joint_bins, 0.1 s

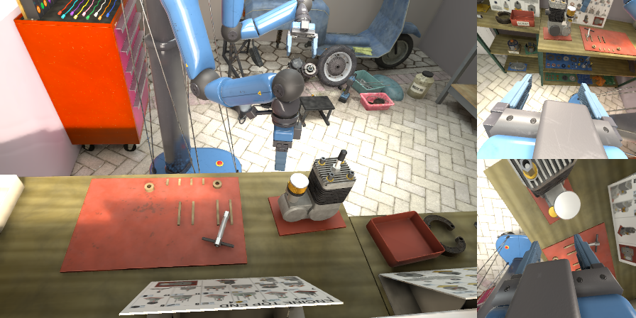R joints 19 18 104 0 -115 -35, 523 -365 225, 13 -4 -99, 28 -96 8, 68. L joints 30 -6 126 63 -111 -68, 407 190 278, 33 -77 -54, -92 -39 0, 94. Torso joints 775. Base. Camera 612 -946 803, -24 65 -72, 90 43 8

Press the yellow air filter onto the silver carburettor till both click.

128 133 120 128 129 128 76 128 128 128 128 128 128 255 128 128 128 128
